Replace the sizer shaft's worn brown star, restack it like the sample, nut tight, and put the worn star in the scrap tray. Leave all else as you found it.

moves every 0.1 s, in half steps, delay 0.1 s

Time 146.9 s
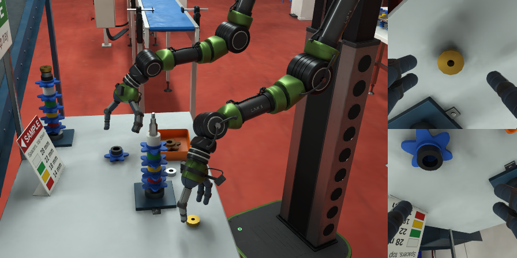C528 R441676577488582444592488462094t500444645i512555646m488555646e538611644 L505688488500600500448500415080t500549645i512452647m488452647e587609544

R483570529
R494548512501504502500
R501524504
hold
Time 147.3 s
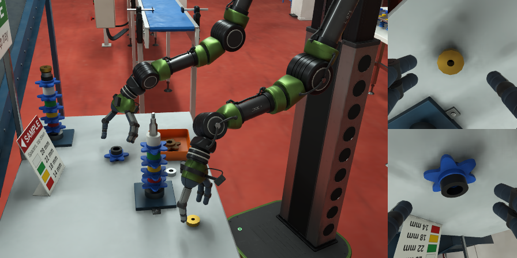C528 R438686581486582445590488459094t500444645i512555646m488555646e535610643 L505689488500600500448500415080t500549645i512452647m488452647e587609544

hold
hold
hold
R499512488500502500500t500506500i500495500m500494500
R496526476
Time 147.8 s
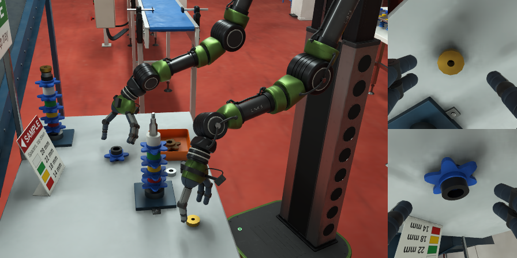C528 R438686581486582445590488459094t500444645i512555646m488555646e535610643 L505688488500600500448500415080t500549645i512452647m488452647e587609544

R493538469500504500500t500502500i500499500m500498500
R494544470t500506500i500495500m500495500
R498544480t500501500i500498500m500499500
R500538490
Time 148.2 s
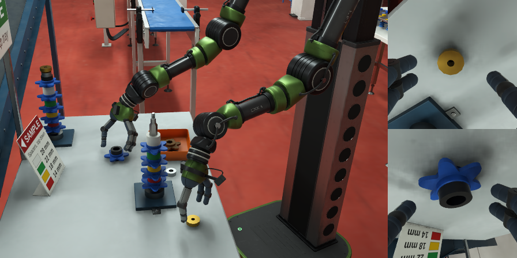C528 R437692576485582445589488457084t500449645i512551646m488550646e529607638 L505689488500600500448500415080t500549645i512452647m488452647e587609544

R503524498
hold
hold
hold
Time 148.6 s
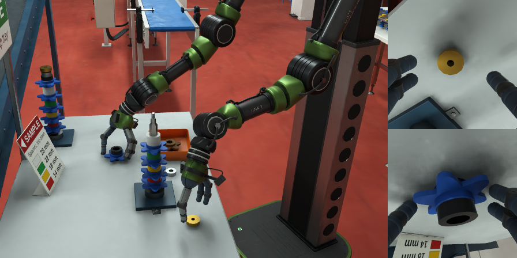C528 R437698575485582445589488457082t500450645i512549646m488549646e525604635 L505689488500600500448500415080t500549645i512452647m488452647e587609544

hold
R501498502
Rt500509500i500491500m500491500
Rt500513500i500488500m500487500
Rt500513500i500488500m500487500
Rt500512500i500488500m500488500
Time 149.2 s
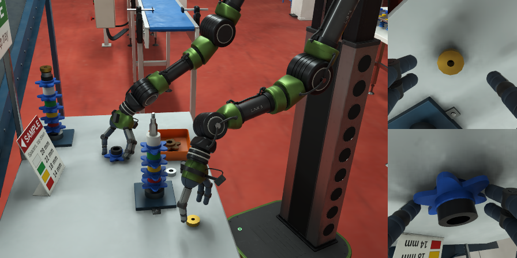C528 R437698575485582446589488457068t500457645i512542646m488542646e525603635 L505689488500600500448500415080t500549645i512452647m488452647e587609544

Rt500512500i500488500m500488500
Rt500508500i500496500m500493500
Rt500505499i500496499m500499500
Rt500510497i500489498m500497499
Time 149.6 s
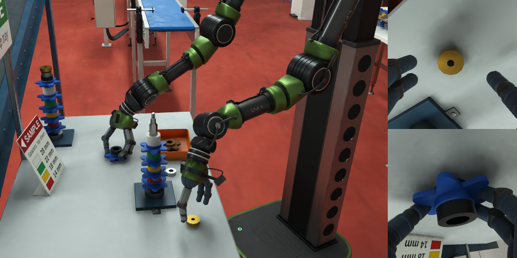C528 R437698575485582445589488457048t500467646i512536647m488529646e525603635 L505688488500600500448500415080t500549645i512452647m488452647e587609544

Rt500514496i500484497m500493498
Rm500492498
R501490502t500515496i500480496m500490498
R501476502
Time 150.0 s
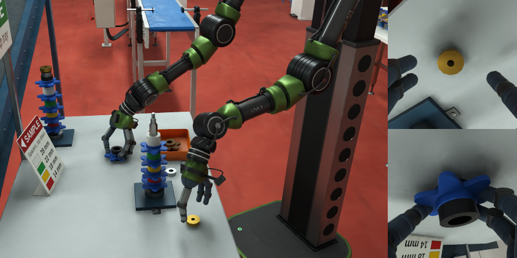C528 R437698575485582445589488457045t500470645i512536647m488528646e524603635 L505689488500600500448500415080t500549645i512452647m488452647e587609544

R503452500
R503426500
R507404493498498501500
R515390482500494500500
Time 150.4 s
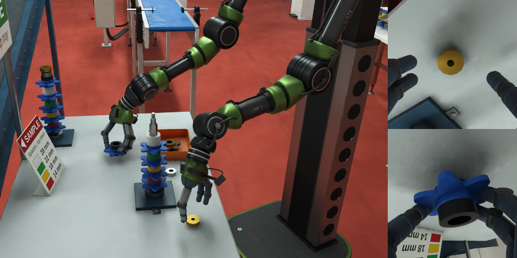C528 R437691575485582446589488456045t500469645i512536647m488527646e529606638 L505689488500600500448500415080t500549645i512452647m488452647e587609544

R524384468500490500500
R532386456500484500500
R537392448500482500500
R539394444500480500500
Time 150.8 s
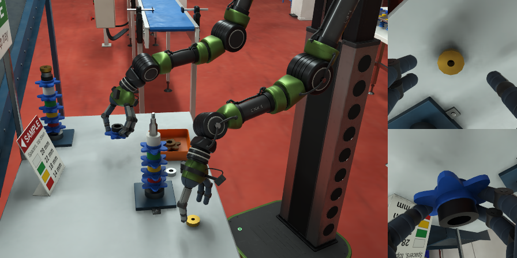C528 R441669569488583445592489463045t500469645i512536647m488527646e537610640 L505688488500600500448500415080t500549645i512452647m488452647e587609544

R540394443499480498500
R540394443499482498500
R540394443499482498500
R539394444500482500500
